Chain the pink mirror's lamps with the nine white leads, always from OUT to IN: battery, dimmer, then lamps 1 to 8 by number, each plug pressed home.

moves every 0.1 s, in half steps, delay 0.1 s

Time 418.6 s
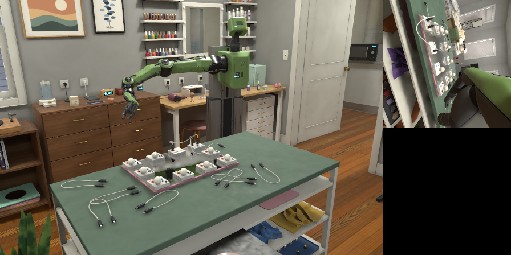C517 R410602640461574445578494437012t515528624i515566626m507543574r490540566e456548730

B500500514
B500500523
R505498496 B500500531
B500500539
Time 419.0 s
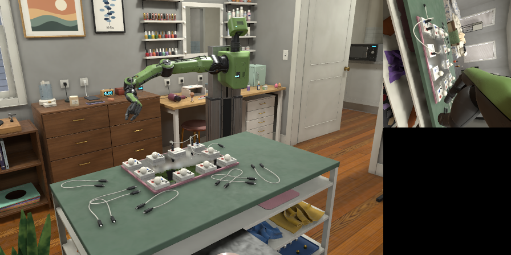C517 R417602633464574443581494441012t515528624i515566626m507543574r490540566e458548726

B500500547
R503500500 B500500554
B500500561
R503500500500500500500 B500500567
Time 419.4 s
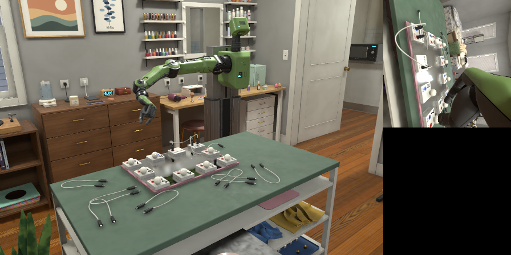C517 R441602613472574439588494453012t515528624i515566626m507543574r490540566e467548713

R503500500 B500500572
R503500500 B500500577
B500500581
R503498500 B500500584
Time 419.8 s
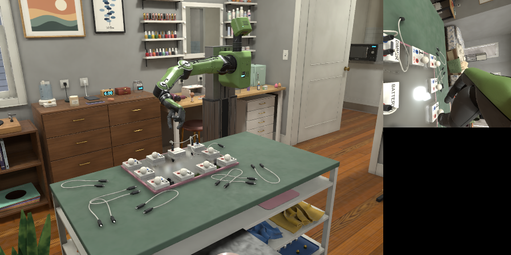C517 R482602591486574434596494472012t515528624i515566626m507543574r490540566e486548694

B500500586
B500500588
B500500588
B500500588
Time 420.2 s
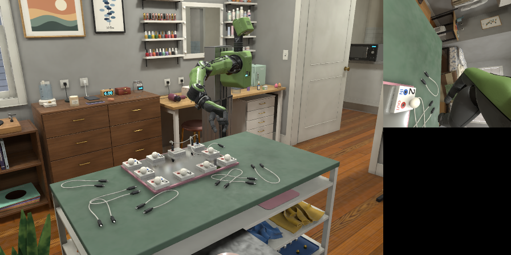C517 R535602576502574433600494496012t515528624i515566626m507543574r490540566e513548677

B500500587
B500500586
B500500583
B500500579
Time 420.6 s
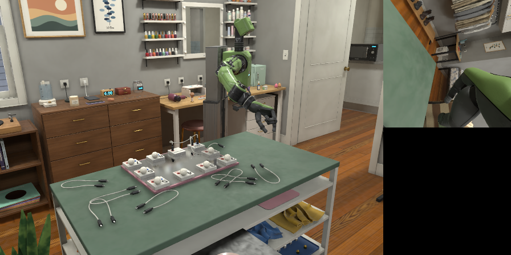C517 R589602575518574435598494521012t515528624i515566626m507543574r490540566e543548667

B500500574
B500500569
R498500501 B500500563
R497500500 B500500557
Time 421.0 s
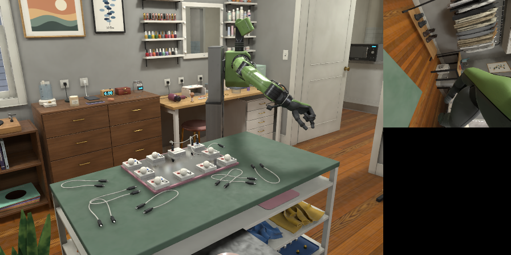C517 R635602584531574440591494541012t515528624i515566626m507543574r490540566e571548665

B500500550
B500500543
R497498500 B500500535
B500500526
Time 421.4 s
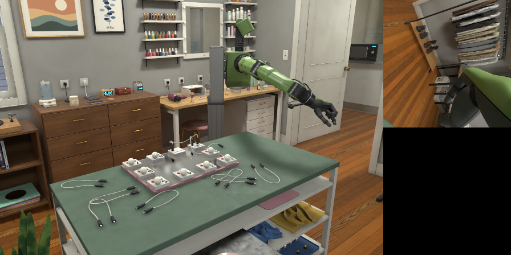C517 R663602595539574445585494553012t515528624i515566626m507543574r490540566e590548667

B500500518
R496500498 B500500509
B499500503
B496500502
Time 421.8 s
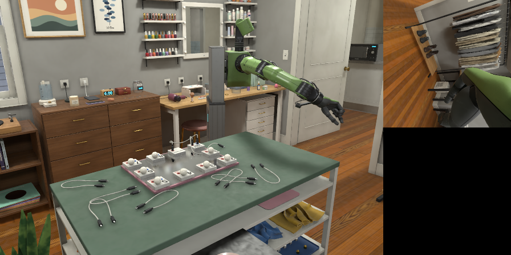C517 R671602599542574447582494556012t515528624i515566626m507543574r490540566e598548668

B491500504
B485500506
B481500508
B476500511
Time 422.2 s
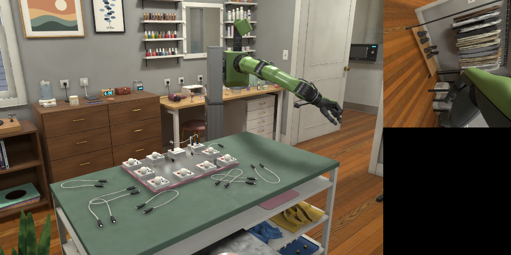C517 R669602600542574447582494557012t515528624i515566626m507543574r490540566e595548669

B472500514
B467500516
B463499518
B458499520
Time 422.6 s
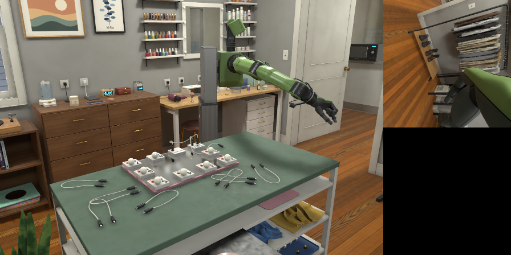C517 R665602604544574449579494561012t515528624i515566626m507543574r490540566e589548669

R500498503 B454499521
B450499522
B447499524
R500500500 B443499526
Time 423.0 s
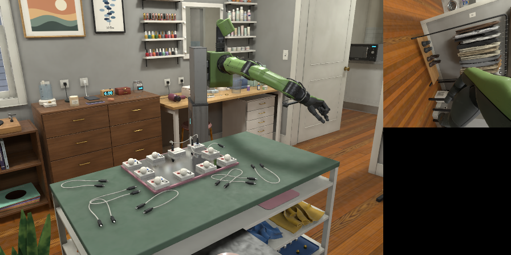C517 R658602609548574452575494566012t515528624i515566626m507543574r490540566e578548670

B440498528
B436498530
B434498530
B431498530
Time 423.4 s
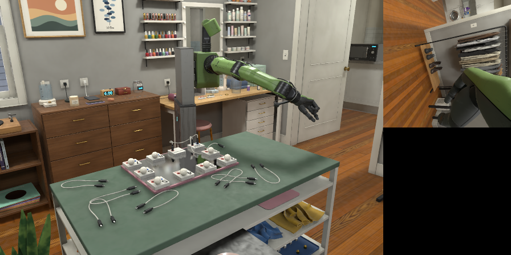C517 R648602616551574456570494571012t515528624i515566626m507543574r490540566e564548669

B429498533
B427498533
B425497535
B423497536
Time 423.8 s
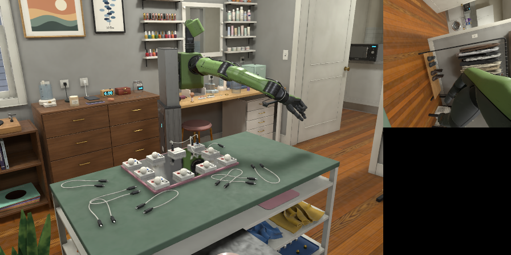C517 R635602622555574461563494578012t515528624i515566626m507543574r490540566e546548667

B422497535
R500500500 B421498534
B420497536
B420497537
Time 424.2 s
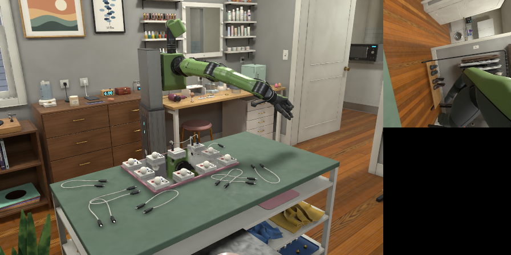C517 R620602627559574467555494584012t515528624i515566626m507543574r490540566e528548663

B420497537
B421497535
R500500500 B420497536
B421497535
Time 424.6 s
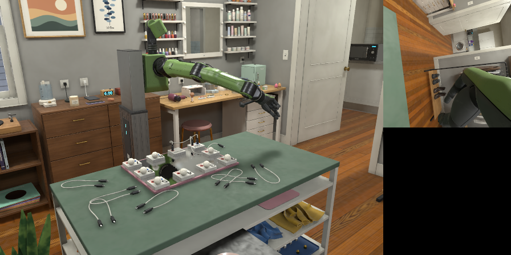C517 R605602632562574474545494589012t515528624i515566626m507543574r490540566e509548657

B422497535
B424497534
B426498533
B428498532
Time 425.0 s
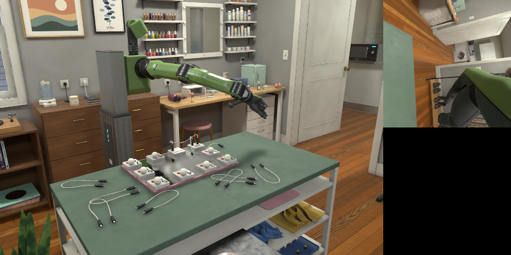C517 R590602634565574480536494593012t515528624i515566626m507543574r490540566e492548650

B430498532
B432498532
B435498530
B438498529
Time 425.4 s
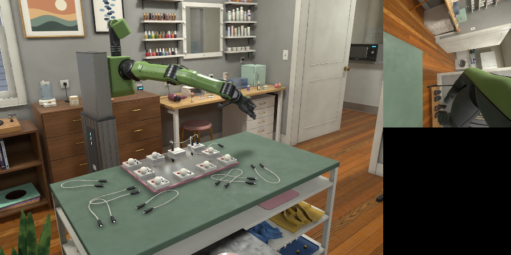C517 R576602634566574486527494596012t515528624i515566626m507543574r490540566e476548641

B441498527
B444498525
R500500500 B448498523
B452499520
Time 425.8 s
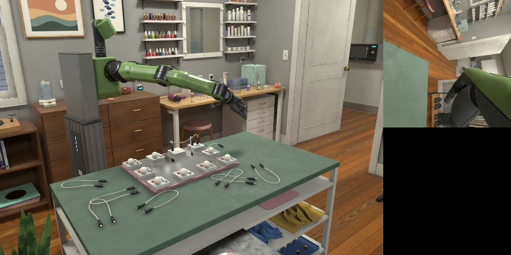C517 R564602634567574492519494598012t515528624i515566626m507543574r490540566e465548633

B456499518
R502500499 B460499518
R500500500 B465499517
B469499513
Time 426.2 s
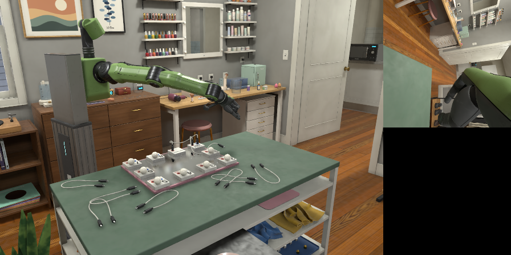C517 R556602633567574495514494599012t515528624i515566626m507543574r490540566e456548626

B473499511
B478499508
R500500500 B483499506
B488500504
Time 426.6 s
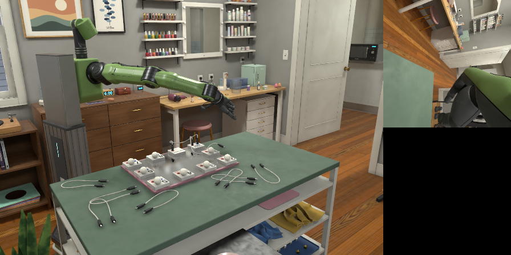C517 R551602632567574497510494599012t515528624i515566626m507543574r490540566e451548621

B492500504
hold
hold
hold
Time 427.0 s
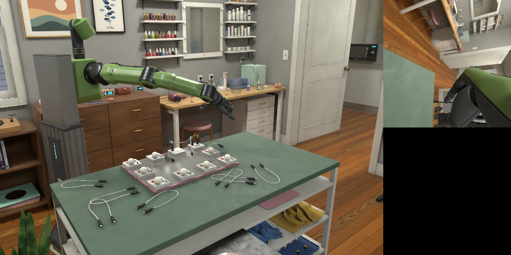C517 R549602630567574498510494599012t515528624i515566626m507543574r490540566e449548619

R480528498500498510500 B500500500
R460556492504498520500
R450576487504500523500
R454578486501502520500
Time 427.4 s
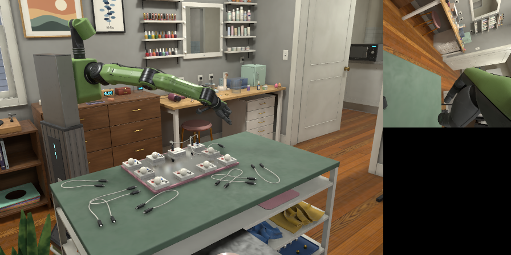C517 R544610629561579499510493599012t515528624i515566626m507543574r490540566e448550618

R460576489497504515500
R464566491497504513500
R472548492
R482530494498502504500
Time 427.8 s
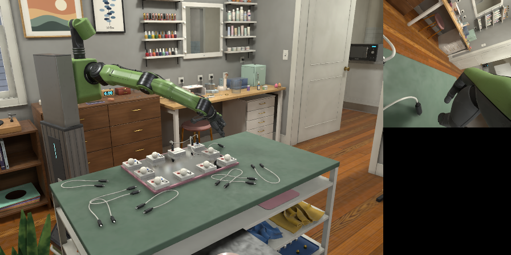C517 R536625627552585497513495599012t515528624i515566626m507543574r490540566e446554616

R490514498
R496504501
hold
hold
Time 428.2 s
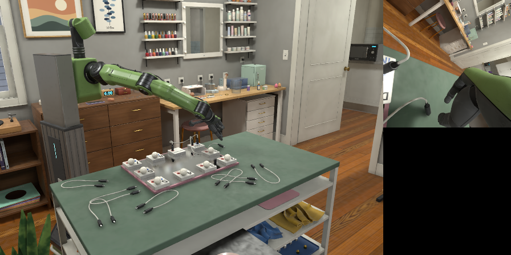C517 R534628627551586496513496599012t515528624i515566626m507543574r490540566e445555615

hold
R500502500e501506502
R500504500e501510502
R500504500e503510503
hold
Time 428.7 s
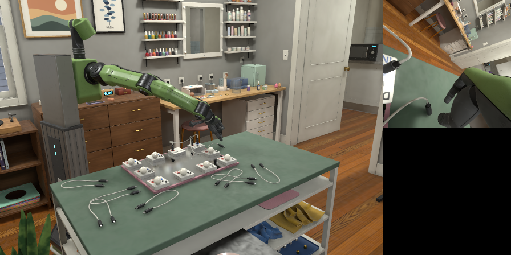C517 R534628627551586496513496599012t515528624i515566626m507543574r490540566e445556615

hold
hold
R496526501497504497500i500499500
R491552502495508494500t500505499i500494499m500500499r500500499
R493554501494510492500t500503500i500496500m499500500r500499500
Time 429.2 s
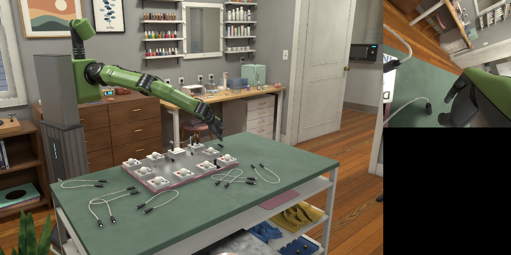C517 R534630627552585495514497599011t515528624i515566626m507543574r490540566e445557614

R497536503495508494500t500503500i500497499
R500518503496504495500t501506499i501494498m500500498r500500498
Rt500499500i500499500m500500501r500501500
R500500500t500503499i500496499m500500499r500501499
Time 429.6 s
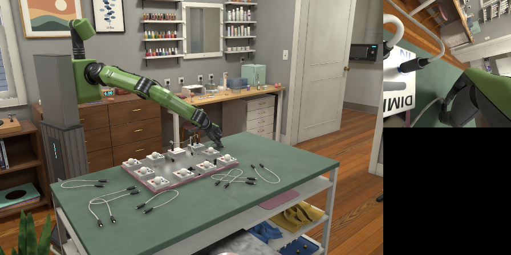C517 R533638627555583489520500598004t515533624i516560624m506543573r490540566e443560612

Rt500507498i501492498m500500497r500500497
Rt501510497i502490497r500500497
Rt500506498i501494498m500500497r500500497
Rt501507498i501494498m500500497r500500497
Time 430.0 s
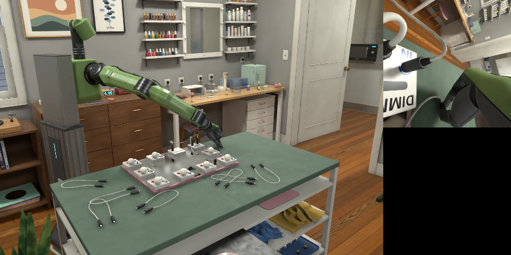C517 R533638627555583489520500598000t515535623i516556624m506543570r490540563e443560612

Rm500500497
Ri501493498m500500497r500501497
Rt501508498m500500497r500501497
Ri501492498m500500497
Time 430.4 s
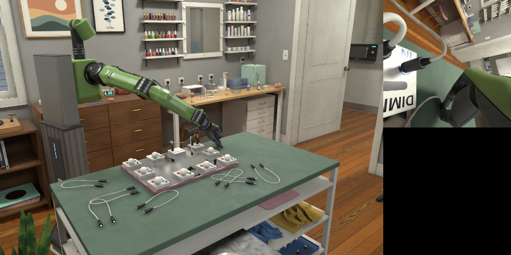C517 R533638627555583489520500598000t516535623i516556624m506544567r490541559e443560612

Rt501509497i501492497m500500497r500501498
Ri502491497m500501498
Rt501510497r500501499
R500494500501500502500
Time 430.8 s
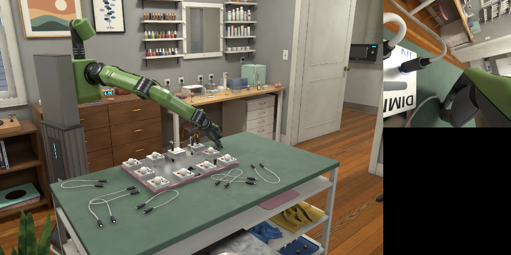C517 R533638627555583489519500598000t516535623i516556624m506544564r490542557e443560612

R500486500503498503500
R502476499502494506500
R499468498504492507500
R500468500504494507500i500494498m500500499
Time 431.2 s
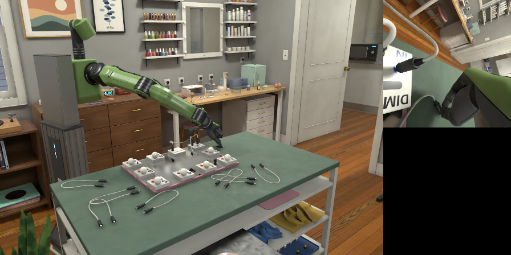C517 R533636627554584491518499598000t516540622i518552623m506545563r490543556e444559613

R500476500504496505500t499496502i498504502m500499511r500497510
R500486500503498503500t499498502i499502502
Rt499499502r500499508
Rt500502501i500497501
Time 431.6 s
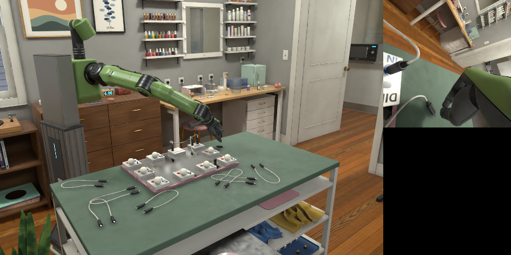C517 R533631627551586495514497599000t515538623i516554625m506543572r490540564e445557614

Rt500504500i500496500
Rt500505500
Rt500505498i501495498r500500499
Rt501509497i502490497m500500498r500500498
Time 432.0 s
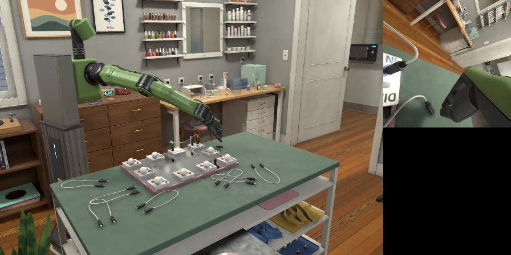C517 R533631627550586495514497599000t515540625i516552626m506544574r490540566e445557614

Rt501505498i501494498
Rt500497500i499503500m500500499r500500499
Rt500489500i498515501m500500502r500500501
Rt500488500i498514500
hold
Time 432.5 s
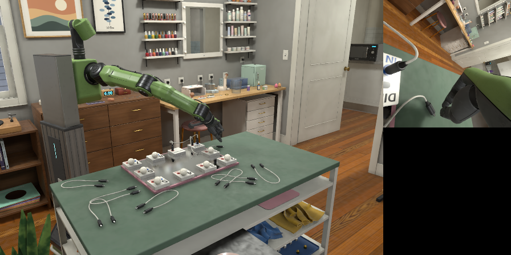C517 R533631627550586495514497599000t515537624i516556626m506544573r490540565e445557614

Rr500500501
Ri500501500
R500492500e500494500
R500478500e500478500
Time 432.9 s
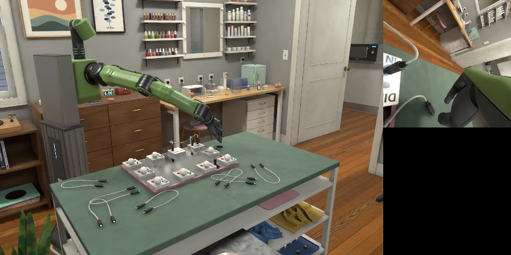C517 R533631627550586495514497599011t515528624i515565626m506544575r490540566e445557614

R500460500e500462500
R498448501e501452502
R498446501e501450502
R498450501e501452502
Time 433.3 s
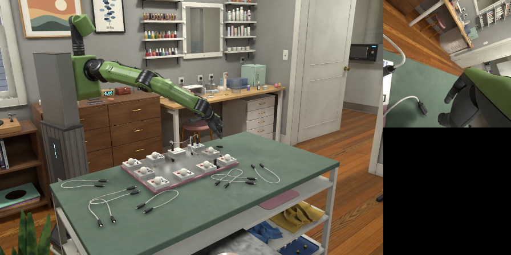C517 R533624627550586496514497599011t515528624i515565626m506544575r490540566e445550615

R497460500e499456498
R497476500e499472498
hold
hold
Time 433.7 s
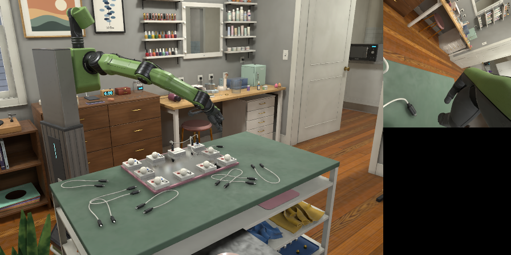C517 R533616627550586495514497599011t515528624i515565626m506544575r490540566e445541614

hold
hold
R500504500500500497500
R497534500499504486500
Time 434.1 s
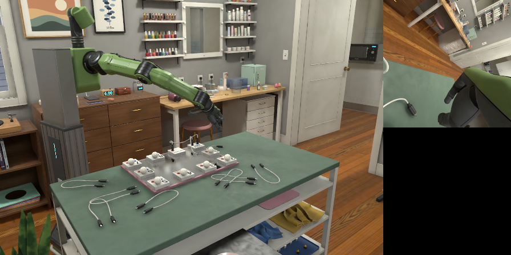C517 R533616627550586495514497599011t515528624i515565626m506544575r490540566e445541614

R494566499496506477500
R493570498496508480500
R494550499496506485500
R498524501498504491500
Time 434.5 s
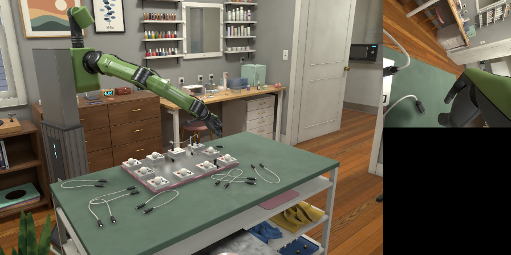C517 R532626626560580492518497598011t515528624i515565626m506544575r490540566e441549611

hold
hold
hold
R497532500495508491500t500503500i500497500
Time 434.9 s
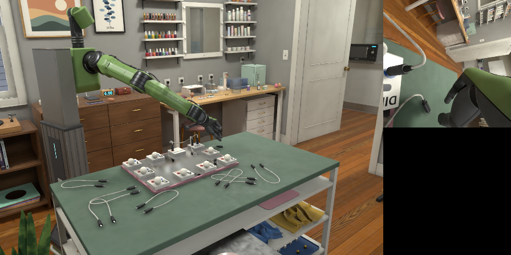C517 R532629626563577490519497598011t515528624i515565626m506544575r490540566e439552610

R494562502493516482500t500504499i500495499m500500499r500500499
R493568504496516483500t500503500i500497500r500499500
R497546503499510486500t500503500i500496499r500500499
R500524503t500500501i500501500r500500501
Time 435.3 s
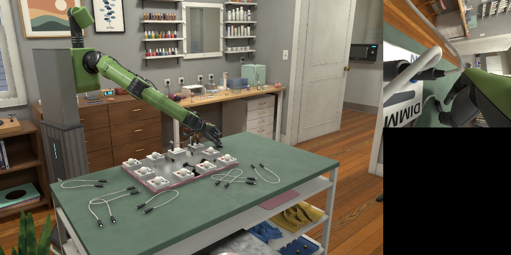C517 R532638626568571482527498596006t515531624i515561625m506544574r490540566e435561609

Ri500501500m500500501
Rt501504500i500497501
Rt501505500i500498501
Rt501506500i500496501
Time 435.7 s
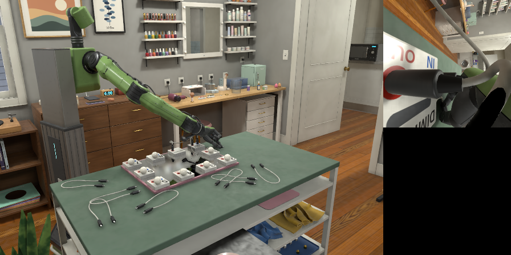C517 R532640627571568481529497596005t514532625i516559625m506544574r490540567e434565610

Rt501502499i500498499r500500499
Rt501506498i501493498m500500498r500500498
Rt502511496i502489495m500500497r500500497
Rt502513496i502487495m500500497r500500497
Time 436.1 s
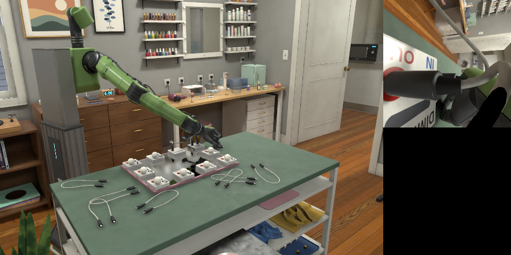C517 R532640627571568481528497596001t514535624i516558626m506544574r490540566e434565610

Rt502513496i502487495m500500497r500500497
Rm500500497r500500497
Rm500500497r500500497
Rm500500497r500500497
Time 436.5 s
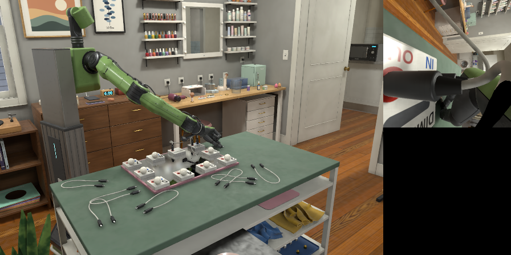C517 R532640627571568481528497596000t514536624i516557625m507544570r490540562e434565610

hold
Rt502512496m500500497r500501497
hold
R498502494500500503500m500500497
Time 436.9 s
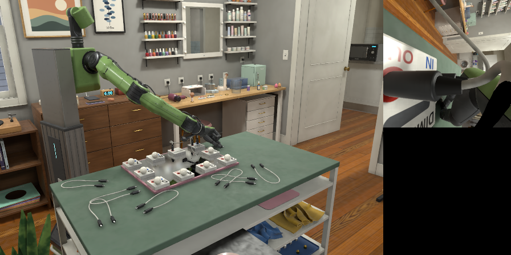C517 R532640627571568481528497596000t514536624i516557625m507544566r490541558e434565610

R498494494499498506500m500500497r500501499
R499482496499496508500
R500468500499494511500t501510497i502489496m500501498r500501499
R500464500500492510500t501506499i501492498m500501499r500501499
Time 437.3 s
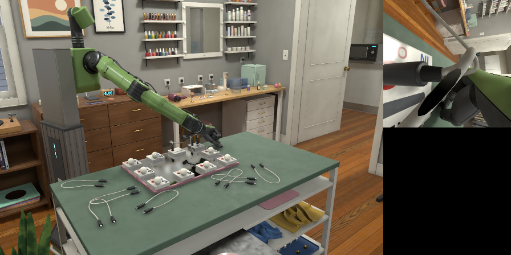C517 R532638626568571482527498596000t514536624i516557625m507544563r490542556e434563610

R498472501502494509500t501504499i501494498m500500501r500501501
R500486500502496506500m500499502r500500502
R500494500500498503500t501506498m500499503
R500498500
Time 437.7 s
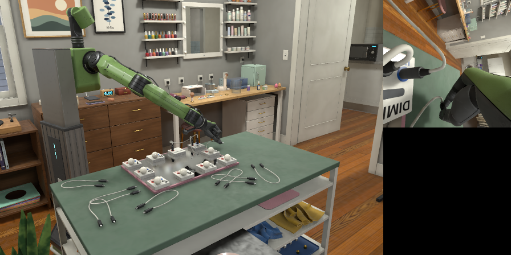C517 R532633627565575486523498597001t515535624i516557625m507544564r490543557e437556609

hold
hold
R510494502496514501500
R521490503490528500500
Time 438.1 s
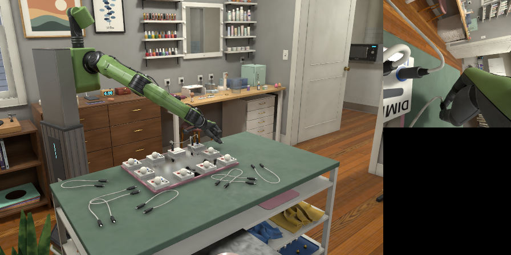C517 R532633627565575485524499597001t515535624i516557625m507544566r490543558e437555609

R522486505489534499500t500507498r500499501
R515486506490534498500
R510488502491536495500t500506498
R504488499491536492500
